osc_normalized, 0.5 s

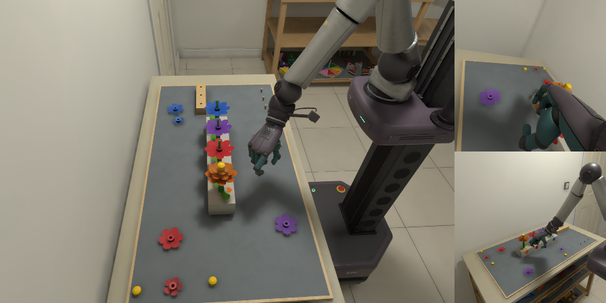R 475 223 125, -6 19 -98, 71 70 9, 29, tips 16 16 107, 16 77 108, 6 44 74, -10 40 66, -21 39 60. Base. Camera 646 812 819, -6 -69 -72, -100 6 2

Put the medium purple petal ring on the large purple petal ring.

[-0.240, 0.540, -0.360, 0.001, -0.018, 0.189, 0.39, 0.000, 0.000, 0.000, 0.000, 0.000, 0.000, 0.000, 0.000, 0.000, 0.000, 0.000, 0.000, 0.000, 0.000, 0.000, 0.000, 0.000, 0.000]
